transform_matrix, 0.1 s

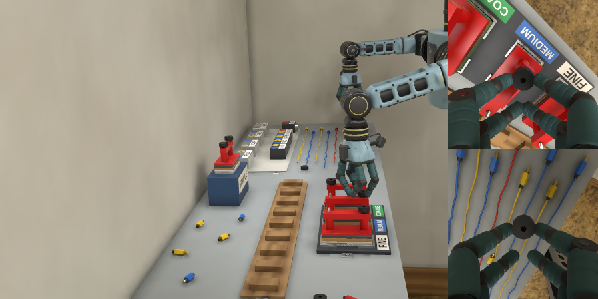R 371 -453 134, 0 0 -100, -92 -39 0, 22, tips 19 -19 131, 19 20 131, -19 13 129, -19 -13 130. L 364 587 104, 0 0 -100, -65 76 0, 20, tips 19 18 130, 19 -19 131, -19 -6 126, -19 5 126. Base. Camera 383 2104 596, 19 -95 -24, -98 -18 -6
right matrix: 0.388 -0.921 0.003 0.371 -0.921 -0.389 -0.004 -0.453 0.005 -0.001 -1.000 0.134; gripper: 0.022; thumb: 0.019 -0.019 0.131; index: 0.019 0.020 0.131; middle: -0.019 0.013 0.129; ring: -0.019 -0.013 0.130
left matrix: -0.763 -0.646 -0.001 0.364 -0.646 0.763 0.001 0.587 0.000 0.001 -1.000 0.104; gripper: 0.020; thumb: 0.019 0.018 0.130; index: 0.019 -0.019 0.131; middle: -0.019 -0.006 0.126; ring: -0.019 0.005 0.126
base: 0.000 0.000 0.000

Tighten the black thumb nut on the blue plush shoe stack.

right matrix: 0.388 -0.921 0.003 0.372 -0.921 -0.388 -0.003 -0.453 0.004 -0.001 -1.000 0.133; gripper: 0.006; thumb: 0.019 -0.014 0.130; index: 0.019 0.013 0.129
left matrix: -0.995 -0.100 -0.001 0.368 -0.100 0.995 0.001 0.576 0.001 0.001 -1.000 0.104; gripper: 0.005; thumb: 0.018 0.005 0.126; index: 0.019 0.000 0.123; middle: -0.019 -0.002 0.124; ring: -0.019 0.001 0.124
